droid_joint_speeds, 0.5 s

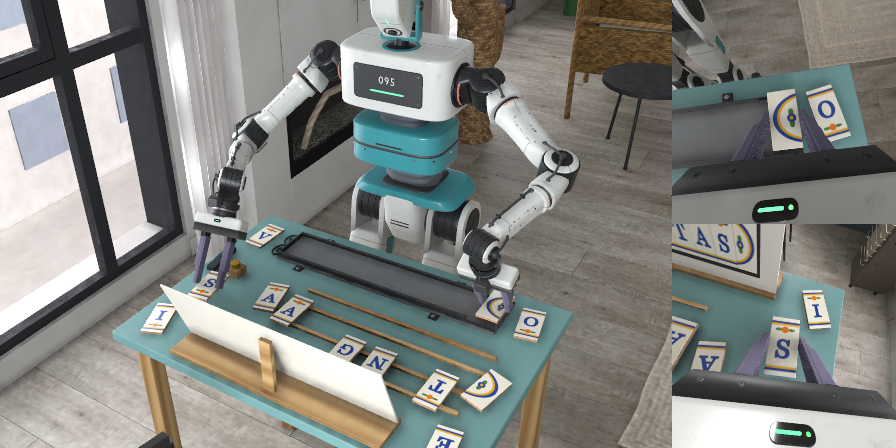R joints 46 30 -47 79 34 -62 27, 675 -214 58, 60 9 -79, 15 -99 0, 54. L joints 58 56 -69 73 82 -107 -164, 382 427 41, -47 0 -88, 1 100 0, 54. Torso joints 399. Base. Camera 1787 922 1168, -71 -47 -52, -54 84 -4

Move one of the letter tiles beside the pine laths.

[-0.06, -0.37, -0.15, 0.30, -0.50, -0.44, 0.58, 0.65, 0.00, 0.00, 0.00, 0.00, 0.00, 0.00, 0.00, 0.65, 0.000, 0.000, 0.000, 0.000]
